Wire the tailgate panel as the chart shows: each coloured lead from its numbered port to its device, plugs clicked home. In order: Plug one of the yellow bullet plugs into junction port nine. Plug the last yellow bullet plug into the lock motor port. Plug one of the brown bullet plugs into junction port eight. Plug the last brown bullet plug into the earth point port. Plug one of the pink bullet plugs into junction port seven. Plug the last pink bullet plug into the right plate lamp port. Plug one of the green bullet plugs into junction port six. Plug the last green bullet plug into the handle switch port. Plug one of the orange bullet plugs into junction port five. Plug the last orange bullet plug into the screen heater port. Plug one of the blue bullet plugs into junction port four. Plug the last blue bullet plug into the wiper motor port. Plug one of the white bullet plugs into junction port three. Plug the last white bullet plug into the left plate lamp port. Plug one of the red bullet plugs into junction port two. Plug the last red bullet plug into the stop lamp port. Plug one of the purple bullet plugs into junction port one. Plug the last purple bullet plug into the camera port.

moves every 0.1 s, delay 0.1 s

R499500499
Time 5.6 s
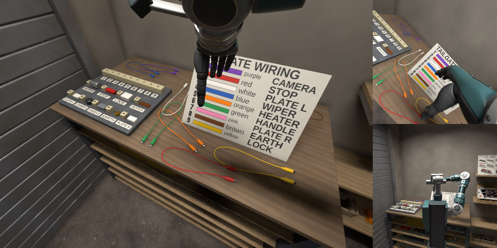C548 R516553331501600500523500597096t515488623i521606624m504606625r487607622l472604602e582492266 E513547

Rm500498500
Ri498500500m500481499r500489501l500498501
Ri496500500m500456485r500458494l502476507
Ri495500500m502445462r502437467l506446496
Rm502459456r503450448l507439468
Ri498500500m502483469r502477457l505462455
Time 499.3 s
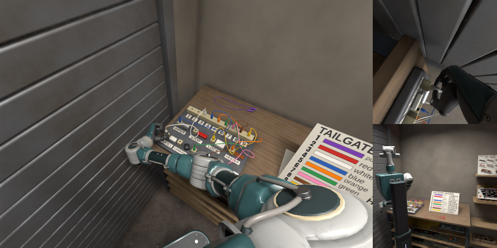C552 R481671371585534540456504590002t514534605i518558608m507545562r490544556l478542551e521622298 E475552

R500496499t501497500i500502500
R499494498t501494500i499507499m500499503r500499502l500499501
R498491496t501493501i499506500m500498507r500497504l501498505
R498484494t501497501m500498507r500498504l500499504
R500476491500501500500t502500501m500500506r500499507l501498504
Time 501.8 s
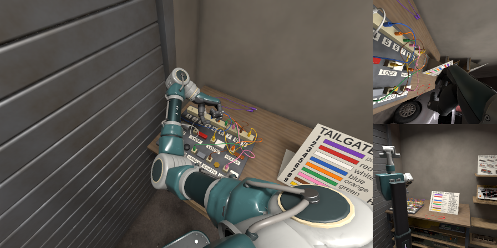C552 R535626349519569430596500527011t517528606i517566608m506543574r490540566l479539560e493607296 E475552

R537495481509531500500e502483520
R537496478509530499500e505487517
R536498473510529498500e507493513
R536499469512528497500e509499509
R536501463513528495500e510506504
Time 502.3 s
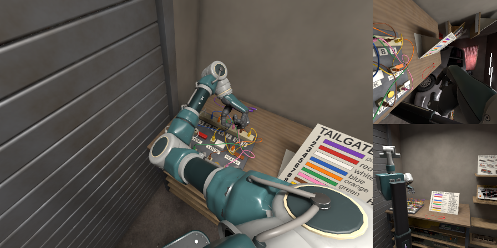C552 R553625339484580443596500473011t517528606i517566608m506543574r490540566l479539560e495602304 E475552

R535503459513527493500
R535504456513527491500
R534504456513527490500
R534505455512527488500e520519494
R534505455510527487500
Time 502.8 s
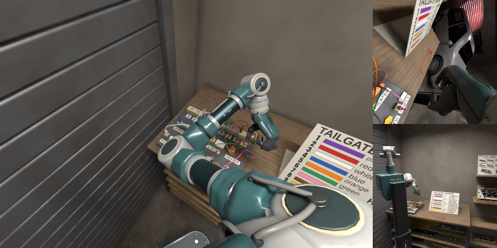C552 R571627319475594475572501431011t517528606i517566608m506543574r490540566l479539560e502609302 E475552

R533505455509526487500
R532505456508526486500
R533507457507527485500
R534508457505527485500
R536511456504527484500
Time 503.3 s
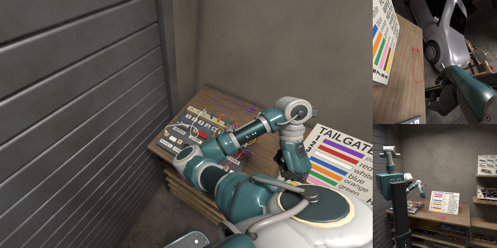C552 R591632296496600499527500404011t517528606i517566608m506543574r490540566l479539560e513617300 E475552

R539515455502527484500e527509502
R542520456501525485500e525495517
R543524460500523487500e526483530
R530519472499516491500e521483525
R513509487499507496500e511491512
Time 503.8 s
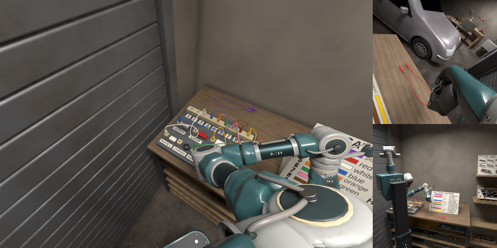C552 R611641277518598498488501401011t517528606i517566608m506543574r490540566l479539560e525615308 E475552

hold
hold
hold
hold
R500501500
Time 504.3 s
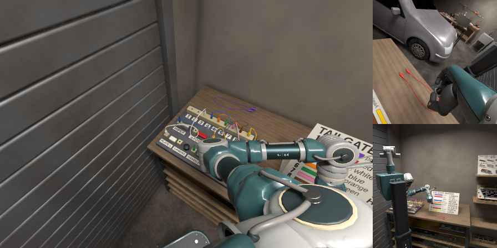C552 R613642275520598497485500401011t517528606i517566608m506543574r490540566l479539560e526614309 E475552

hold
hold
hold
R518512485499508496500
R536526471498516493500
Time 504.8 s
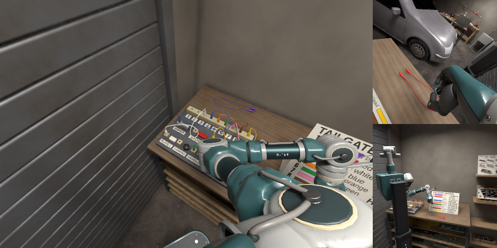C552 R615644274522598496482500402011t517528606i517566608m506543574r490540566l479539560e528615308 E475552

R546536464498519491500
R543538467498517492500
R535541472498514492500
R527542477498512494500
R519541483498509495500
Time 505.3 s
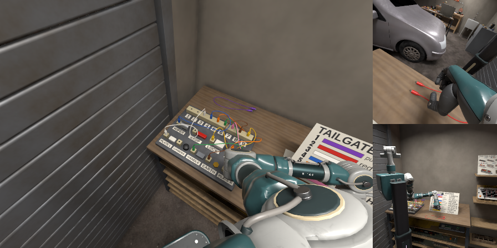C552 R635664258531594484455500411011t517528606i517566608m506543574r490540566l479539560e549622302 E475552

R514537488499505497500
R508530492499503498500
R505521494
R503513496500501499500
R501507497
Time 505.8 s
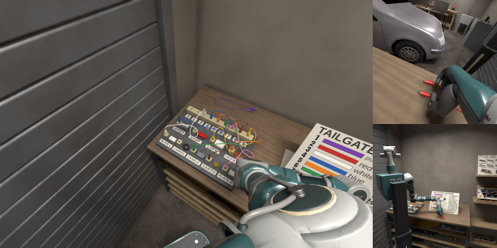C552 R640678254533592480449500414011t517528606i517566608m506543574r490540566l479539560e555624296 E475552

R500503499
hold
hold
hold
R499503501500499500500
R498508503500497500500
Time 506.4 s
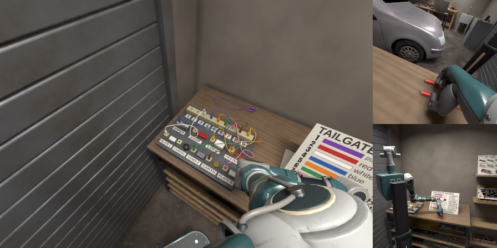C552 R640679254534592480449500414011t517528606i517566608m506543574r490540566l479539560e555624296 E475552

R498514504500496500500
R498516505500496499500
R502515503499496496500
R505512501497496494500
R508508498496498492500
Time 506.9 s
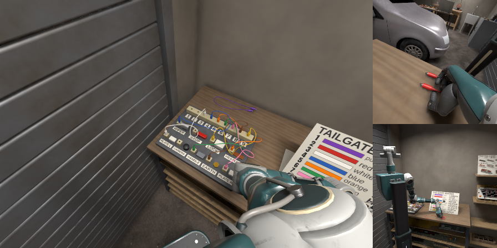C552 R641687256539590481456500410011t517528606i517565608m506543574r490540566l479539560e552627293 E475552

R509504496496499492500
R508504495497500494500
R506505496499500496500
R503505497500500498500
Ri499502501
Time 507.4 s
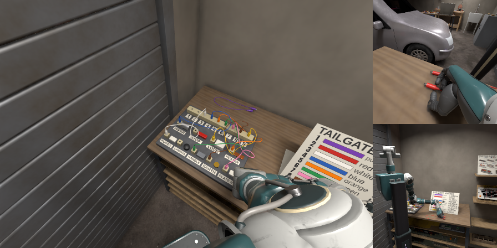C552 R646687255547585477456500410010t517529606i518564607m506543574r490540566l479539560e553628290 E475552

hold
Rt500499502i499502502
hold
R502503498504500505500t500498502i499502502
R504502497506501510500
R507503496505501509500i499503503
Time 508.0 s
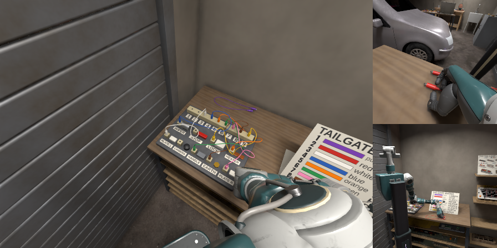C552 R647687255540590480455500411011t518528606i518565607m506543574r490540566l479539560e556627291 E475552

R507505496502501504500
R504508497499501498500t499498501
R501509498498500494500
R500510498498500495500
Ri499503503
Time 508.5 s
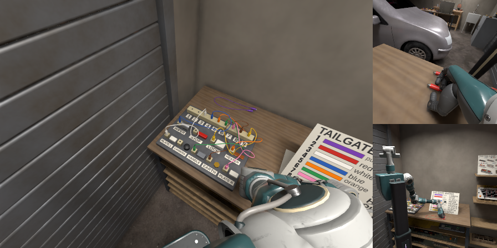C552 R649687254544587478455500411011t518528606i518565607m506543574r490540566l479539560e559627290 E475552

hold
hold
R501508499t500504501i500497502
R501507499i500496501
R501507498
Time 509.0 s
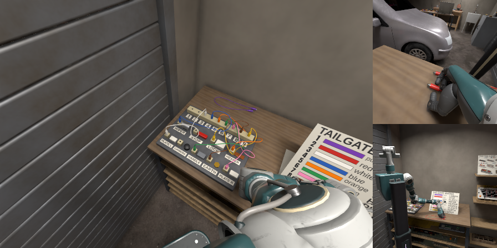C552 R649687254544587477454500411008t518530606i518563607m506543574r490540566l479539560e559627290 E475552

R500506499t499503500i500496501
R500506499i500496501
Rt499502500
R499505499t499503501i500496501
Rt500499501i500501501
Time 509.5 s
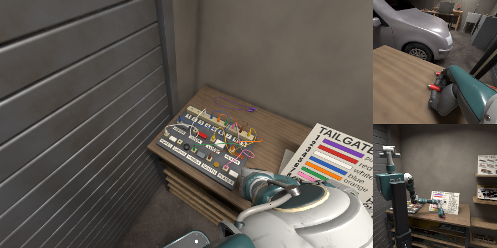C552 R649687254544587478454500411003t518533606i518559607m506543574r490540566l479539560e559627290 E475552

Rt501505498i501495498m500500499r500500498l500501499
Rt501512494i502490494m500500497r500500497l501500497
R499504499t502516492i503486492m500500497l501500497
R498496499m500500497r500500497l501501497
R498486500t501515493i503486494m500500497r500500497l501500497
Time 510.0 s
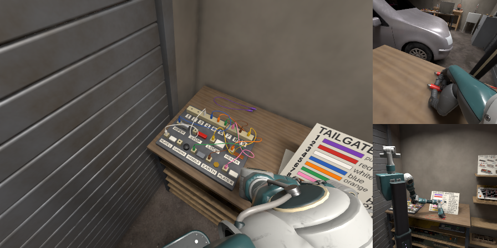C552 R648687254543587478455500411000t518535605i519557606m506543571r490540563l479539556e558627290 E475552

R499473499500499500500t501513494i503487494m500500497r500500497l500500498
R499464499t501509496i502491496m500500497r500500497l500500498
R499456499500498500500t500506497i501494497m500500497r500500497l500500498
R500452500501497500500m500500497l500501498
R500456499500497500500t500507496i501493496m500500497r500501498l500501498
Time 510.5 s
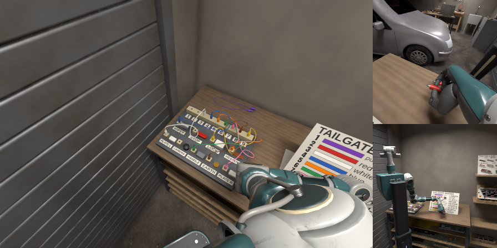C552 R648666254544588481458501409001t518535606i519557607m506544565r490540558l479540553e554625295 E475552

R500465499500498500500t501509495i502491495
R500477499t501511495i502490494m500501498l500501499
R500486499500499500500t501506497i501493496r499501499l500501499
R499494499i501494497m500501499
Rr500501499
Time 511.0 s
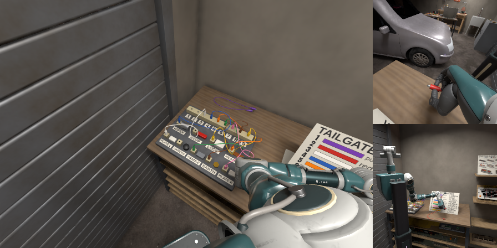C552 R648657254544588481460501408001t518535605i519557607m506545563r490541557l478541551e554623297 E475552

Rr500501499
hold
R499498499
R499489499
R499478498500499500500
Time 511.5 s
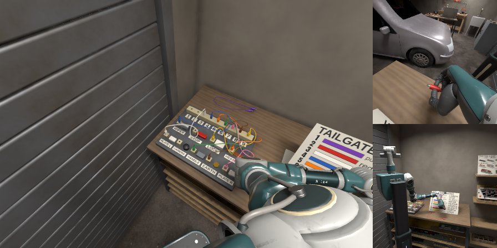C552 R648656254544588481460500408001t518535605i518557607m506545563r490542556l478541551e554623298 E475552

R499466497500498500500
R499456497499497500500
R500446497499497499500
R500440496500497499500
R499437495500496499500t501508496i502492495r500501500
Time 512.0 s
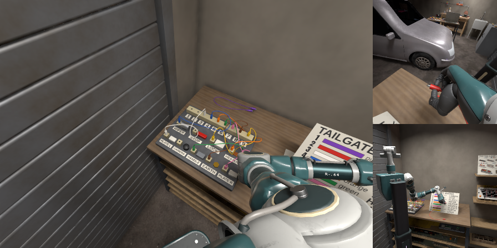C552 R648632253546587483464500407001t518535605i518557607m506545563r490542556l478541551e558619302 E475552

R499436495499496499500t501510496i502490494
R499436495499495499500t501511495i502489493
R500436495499495499500t501513493i502487492e530484504
R500436495499493499500t502515492i503486491e532482502
R500436495499492498500i503485491e533479502
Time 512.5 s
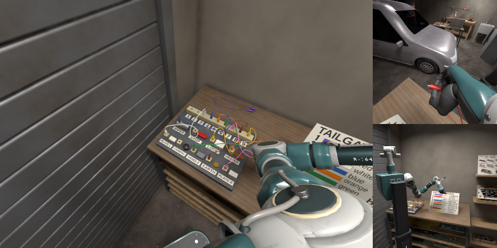C552 R648599251548586486473499404000t517535605i520557607m506545563r490543556l478541551e572611305 E475552

R500436495500491497500t502513493i501487492e530468512
R500437496500490497500t502514493e530462513
R500440496500490497500t502513494i502488493
R500445496499491497500t503514492i501486491e527464505
R501451495499492498500t503510495i501490494r500500499e522464506
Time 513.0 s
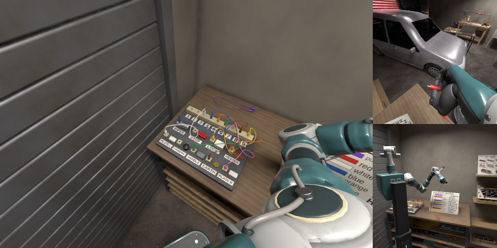C552 R649567250554584494489500401000t517535605i519557607m506545563r490543556l478541551e587593309 E475552

R500457496500493498500t502506498i501494497m500501499l500501499
R500463496500494498500
R500469497500495498500e514478499
R500476498500496499500l500500501e508479503
R499482498500497499500
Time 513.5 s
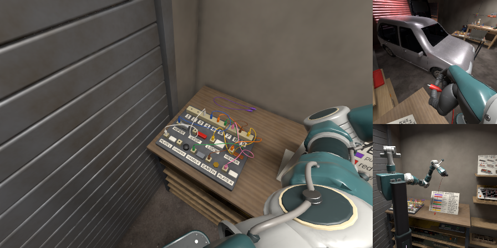C552 R649549249556583499500500400002t518534606i519557607m506546562r490543555l478542550e596579310 E475552

R499488498500498499500
R499492499500498499500
R499497499
hold
hold
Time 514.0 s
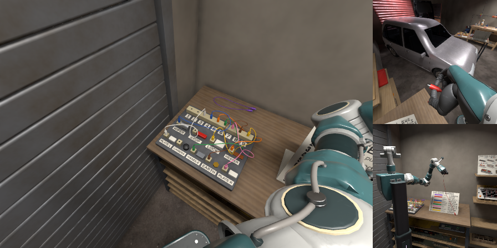C552 R650546249557582501502500400002t518534606i519557607m506546562r490543555l478542551e597576309 E475552

hold
hold
hold
R498499499
hold
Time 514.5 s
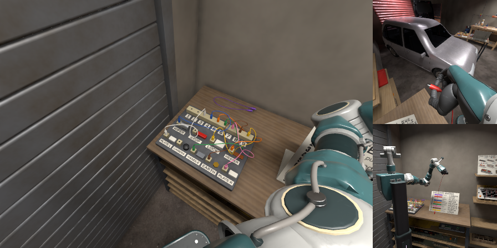C552 R649546249557582501502500400002t518534606i519557607m506546562r490543555l478542551e597576309 E475552

hold
hold
hold
hold
hold
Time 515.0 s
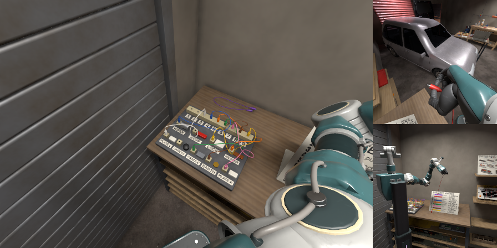C552 R649545249557582501502499400002t518534606i519557607m506546562r490543555l478542551e597576309 E475552

R498500499
hold
hold
hold
hold
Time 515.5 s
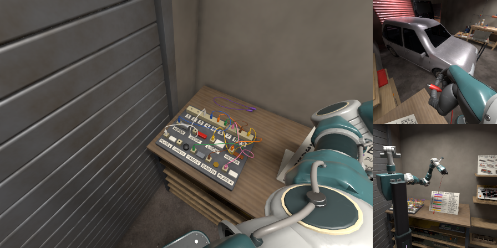C552 R649546249557582501502500400002t518534606i519557607m506546562r490543555l478542551e597576309 E475552

hold
hold
hold
hold
hold
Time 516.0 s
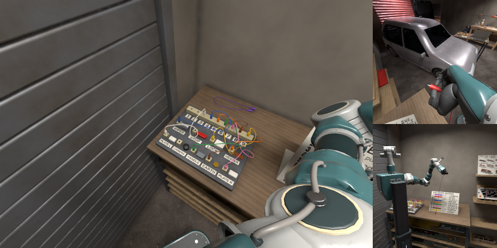C552 R649546249557582501502499400002t518534606i519557607m506546562r490543555l478542551e597576309 E475552

hold
hold
hold
hold
hold
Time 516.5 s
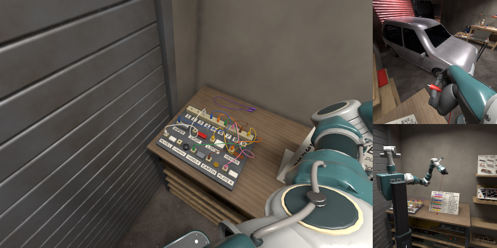C552 R649546249557582501502499400002t518534606i519557607m506546562r490543555l478542551e597576309 E475552

hold
hold
hold
hold
hold
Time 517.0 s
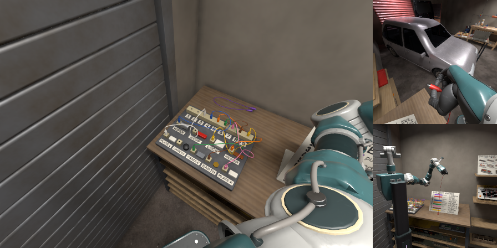C552 R649546249557582501502500400002t518534606i519557607m506546562r490543555l478542551e597576309 E475552

hold
hold
hold
hold
hold
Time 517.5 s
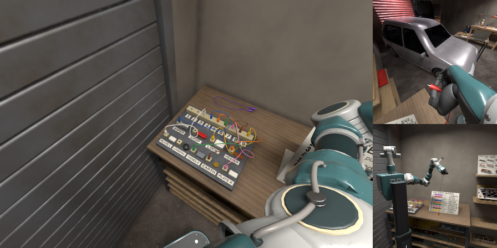C552 R649546249557582501502500400002t518534606i519557607m506546562r490543555l478542551e597576309 E475552

hold
hold
hold
Rt500507496i501494497m500499501
hold
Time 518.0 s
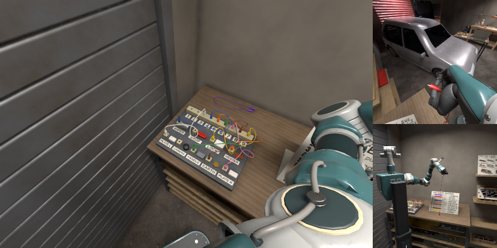C552 R649546249557582501502500400002t518534606i519557607m506546562r490543555l478542551e597576309 E475552

hold
hold
hold
hold
hold
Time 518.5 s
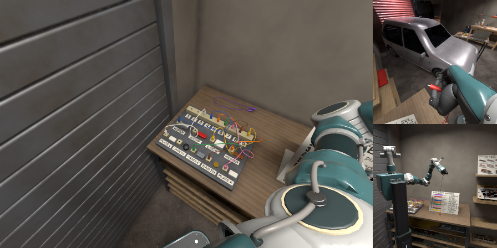C552 R649546249557582501502500400001t518534606i519557607m506545563r490543555l478542551e597576309 E475552

hold
hold
hold
hold
hold
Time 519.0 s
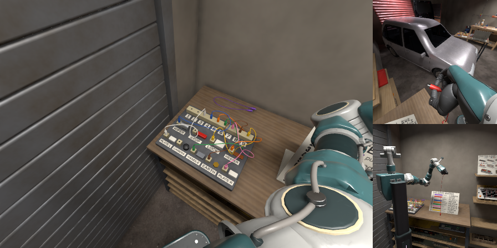C552 R649546249557582501502500400001t518534606i519557607m506545563r490543555l478542551e597576309 E475552

hold
hold
hold
hold
hold
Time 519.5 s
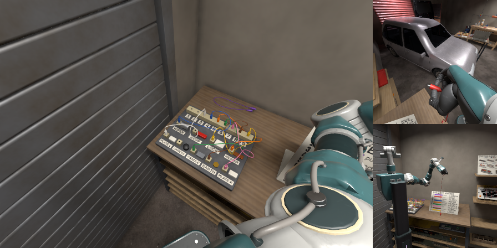C552 R649546249557582501502500400001t518534606i519557607m506545563r490543555l478542551e597576309 E475552

hold
hold
hold
hold
hold
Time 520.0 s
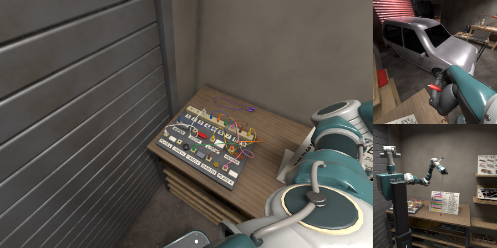C552 R649546249557582501502500400001t518534606i519557607m506545563r490543555l478542551e597576309 E475552

hold
hold
hold
hold
hold
hold
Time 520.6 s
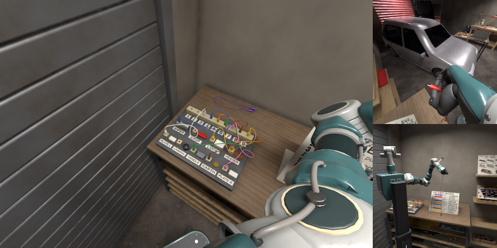C552 R649546249557582501502500400001t518534606i519557607m506545563r490543555l478542551e597576309 E475552

hold
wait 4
R498499500
R496499501
R493499503
R491499505e493500506
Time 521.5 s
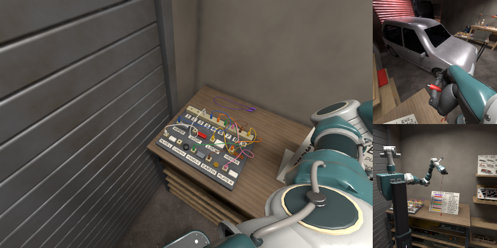C552 R648546250557582501502500400001t518534606i519557607m506545563r490543555l478542551e597577310 E475552

R488499508e487498513
R484499511e484497515
R480498513500496502500e483496516
R477497515500492504500e482492517
R474497518500488506500e478489521
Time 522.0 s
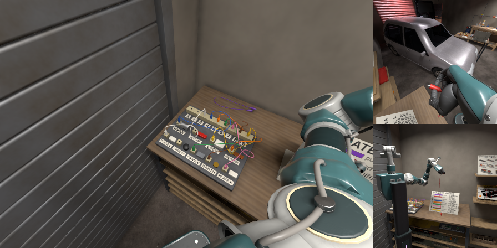C552 R640545256555583504508500400001t518534606i519557607m506545563r490543555l478542551e589574317 E475552

R471497520499484507500e472483524
R467497523498480509500e463476528
R464497526497478510500t501508496i501493496e450469531
R461496530496477510500e438469531
R459495534495477510500e430471526
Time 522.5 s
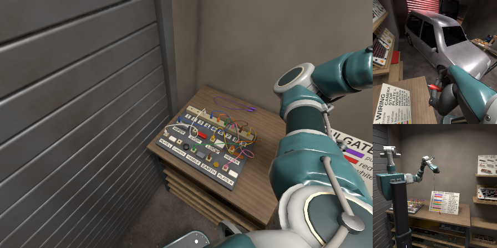C552 R622544270538591517541499409001t518535606i519557607m506545563r490543555l478542551e568561331 E475552

R459495537495477510500t502509495i502492495e436482518
R461496540494476510500t501507497i501494497e437486510
R467496542493476509500i501493497e438490505
R472495544493476508500i501494497e443492501
R478495545492476507500i502493496e452495498
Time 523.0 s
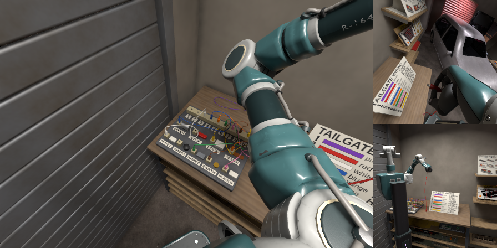C552 R603542291515597517575500434001t518535606i519557607m506545563r490543555l478542551e536554336 E475552

R484495547490474507500t501509495i502491495
R491497548489473507500t502511494i502490494
R496497549489474506500t502513493i502488493
R502497550490476504500t502514493i502487492
R506498552491479502500t502516492i503486491
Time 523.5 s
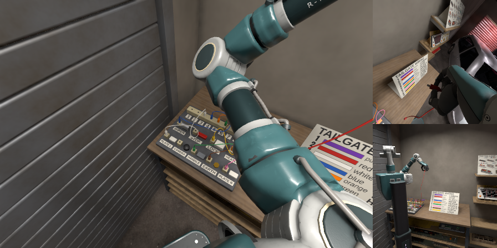C552 R599541316500600500596500474001t518535605i519557607m506545563r490543555l478542551e522552334 E475552

R511499554492481501500i503486491
R516500555492482501500t502517491i504484491
R519502555492483501500i503484491
R519503555492484500500e513490502
R516504554493485499500e511491501
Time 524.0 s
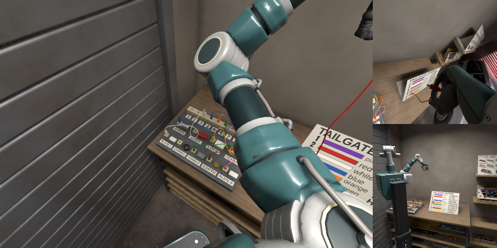C552 R606541345500598483600501505000t518536605i519557607m506545563r490543555l478542551e525549334 E475552

R512505552493485498500e512493501
R508506550493484498500
R505506548492483497500
R500507545491481496500
R496508541491479495500
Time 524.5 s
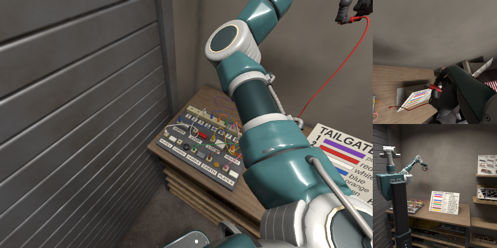C552 R610543371511594468594500535000t518536606i519557607m506545563r490543555l478542551e530545334 E475552

R493508537492479495500
R491508533493481495500
R488507529494485495500
R487507525496488496500
R485505520497491497500t502515493i502485491
